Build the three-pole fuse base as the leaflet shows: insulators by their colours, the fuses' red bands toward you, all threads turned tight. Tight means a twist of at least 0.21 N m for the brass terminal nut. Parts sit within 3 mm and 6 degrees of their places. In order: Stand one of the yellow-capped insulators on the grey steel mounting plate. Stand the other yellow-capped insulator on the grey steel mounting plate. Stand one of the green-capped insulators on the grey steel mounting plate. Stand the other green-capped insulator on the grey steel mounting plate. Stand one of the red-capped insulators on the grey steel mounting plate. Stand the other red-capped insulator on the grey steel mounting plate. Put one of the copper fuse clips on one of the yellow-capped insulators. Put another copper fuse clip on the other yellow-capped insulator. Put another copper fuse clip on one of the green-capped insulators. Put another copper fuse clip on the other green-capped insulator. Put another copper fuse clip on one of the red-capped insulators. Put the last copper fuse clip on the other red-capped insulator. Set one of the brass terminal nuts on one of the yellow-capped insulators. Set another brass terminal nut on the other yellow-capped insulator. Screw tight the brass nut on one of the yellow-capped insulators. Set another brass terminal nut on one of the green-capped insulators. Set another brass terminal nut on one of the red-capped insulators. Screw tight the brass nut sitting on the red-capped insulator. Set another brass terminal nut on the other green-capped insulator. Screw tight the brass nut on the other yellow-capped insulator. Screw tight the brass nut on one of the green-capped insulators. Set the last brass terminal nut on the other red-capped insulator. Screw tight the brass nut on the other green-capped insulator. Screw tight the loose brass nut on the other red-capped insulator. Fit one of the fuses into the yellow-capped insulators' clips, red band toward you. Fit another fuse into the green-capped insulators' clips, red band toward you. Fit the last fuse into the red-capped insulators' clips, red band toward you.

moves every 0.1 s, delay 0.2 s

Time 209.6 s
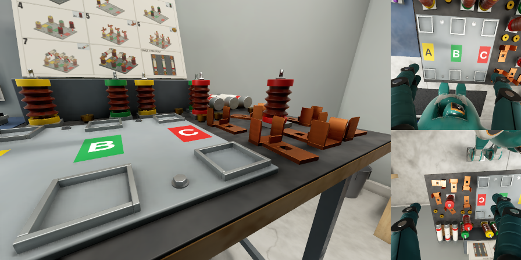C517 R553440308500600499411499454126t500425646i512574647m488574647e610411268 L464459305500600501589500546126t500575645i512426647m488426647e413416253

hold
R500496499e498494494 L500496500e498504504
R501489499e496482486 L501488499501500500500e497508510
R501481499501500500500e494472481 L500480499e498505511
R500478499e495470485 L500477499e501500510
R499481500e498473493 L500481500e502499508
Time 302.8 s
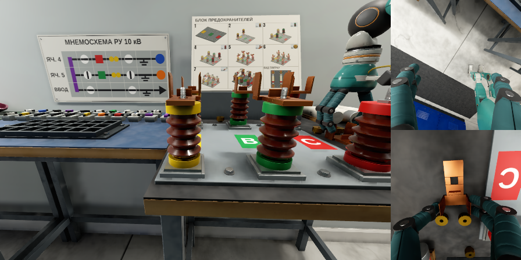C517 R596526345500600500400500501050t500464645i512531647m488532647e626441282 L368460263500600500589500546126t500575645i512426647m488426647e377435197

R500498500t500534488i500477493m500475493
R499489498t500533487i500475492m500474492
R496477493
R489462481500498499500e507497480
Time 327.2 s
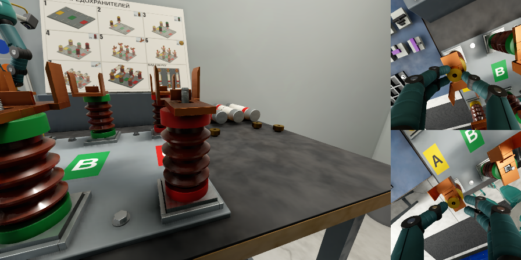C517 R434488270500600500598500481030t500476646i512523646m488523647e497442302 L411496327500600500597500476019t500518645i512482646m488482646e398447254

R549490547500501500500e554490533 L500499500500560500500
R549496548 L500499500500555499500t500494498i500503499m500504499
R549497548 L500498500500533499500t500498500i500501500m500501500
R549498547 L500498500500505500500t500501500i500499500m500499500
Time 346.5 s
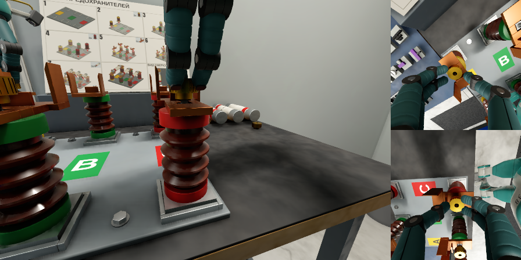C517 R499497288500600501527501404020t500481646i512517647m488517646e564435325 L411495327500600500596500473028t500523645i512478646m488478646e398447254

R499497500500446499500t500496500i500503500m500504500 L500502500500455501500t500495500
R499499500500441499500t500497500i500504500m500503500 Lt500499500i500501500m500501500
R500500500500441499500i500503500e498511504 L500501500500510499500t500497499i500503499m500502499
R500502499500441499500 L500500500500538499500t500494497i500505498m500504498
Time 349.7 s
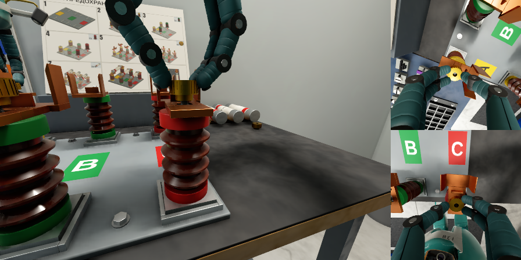C517 R499497288500600499595501530021t500480645i512518647m488518646e562445329 L410496326499600499552500415017t500517645i512483646m488483646e398448254

R500500501500559501500i500495499e502488496 L501499500500489500500t500501500i500498500m500498500
R500500500500559501500 L501497500500462500500t500503500i500497500m500497500
R501500500500546501500 L501497500500460500500m500497500
R500500500500523500500 L500498500500478500500t500503500i500497500
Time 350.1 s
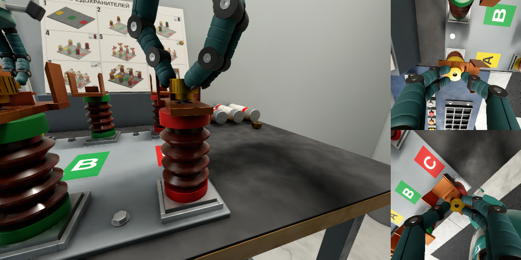C517 R499497288499600500584501446019t500482645i512518646m488518646e563440327 L411495326500600500541500409018t500518645i512482646m488482646e397449254

Lt500503500i500497500m500497500
Lm500498501
L499500500t500502501m500498501
hold
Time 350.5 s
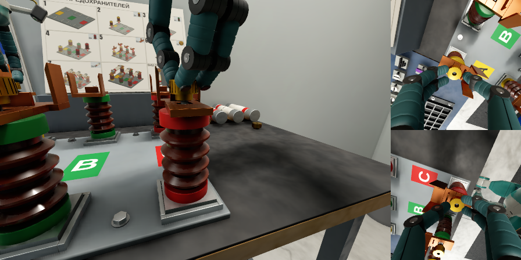C517 R499497288500600501563501422019t500481645i512518647m488517646e563438326 L411494326500600500566500425026t500522645i512478646m488479646e398448254

hold
L499500500t500501500
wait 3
R500500500500525501500e503493497 L500500500500475501500e502496499
R500500500500545501500t500504499i500496499m500497499 L500501501499450501500
R500499500500532501500t500501500i500499500m500499500 L501502501500441500500
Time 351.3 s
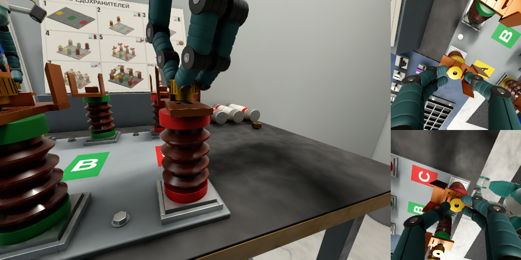C517 R499497288500600501563501423019t500481645i512518647m488517646e563438326 L410494326500600500566500424029t500524645i512478646m488478647e397448254

R500499500500505500500t500499500i500501500m500501500 L500504500500441500500t500496500i500504500m500504500
R500497500500475499500t500498500i500502500m500502500 L499504500500441500500t500495500m500505500
R499496500500452499500t500497500i500503500m500504500 L500503501500446500500t500495500i500504500
R499498500500442499500i500503500e498508503 L500501501500468500500t500498500i500504500m500505500
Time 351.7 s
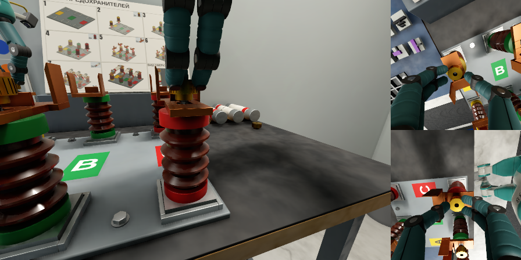C517 R499497288500600501528501404020t500481645i512518647m488518647e564435325 L410495327500600500600500495028t500523645i512478646m488478647e398447254

R500500500500441499500t500498500i500503500 L500500500500495500500t500498499i500501500m500501500
R500501499500441499500t500498500 L500500499500525500500t500495498i500503499m500503499e500499500
R500503499500441499500t500504500i500495500m500495500 L500501499500548500500t500491497i500505498m500505498
R500503500500440499500t500505500 L500500500500557500500t500490497i500506498m500506498
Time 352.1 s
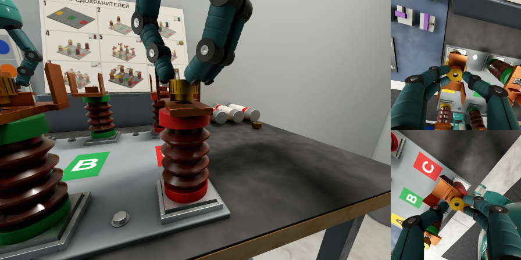C517 R499496288500600500588501453026t500478645i512521647m488521647e563439327 L410496327501600500591499542020t500520646i512482646m488482647e398447254

R500503500500445499500i500494500m500495500e497511503 L500500500500559500500i500506498m500507498
R500502500500467499500t500501499i500499499m500499499 L499500499500560500500e499502499
R500500500500495500500t500504498i500497498m500497498 L499500499500560499500t500491497i500506498
R500500500500525501500t500508497i500495498m500495498 L499500500500559499500
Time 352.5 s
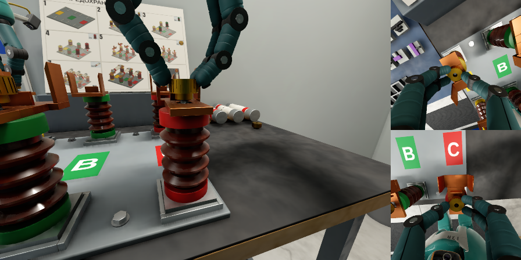C517 R499497288500600499593501537020t500480646i512518647m488518647e562444328 L411496327500600499594500465018t500518645i512483646m488483646e398447254

R500501500500548501500t500509497i500494498m500493498 L499502500500555500500t500495498i500504499m500504498
R500500501500557501500t500507498i500495499m500495499 L500502500500533500500t500499500i500501500m500501500
R500500501500559501500t500505498i500497499m500496499e502488496 L500502500500505500500t500505502i500498501m500497501
R500500501500559501500 L501500500500475500500t500507502i500496501m500496501
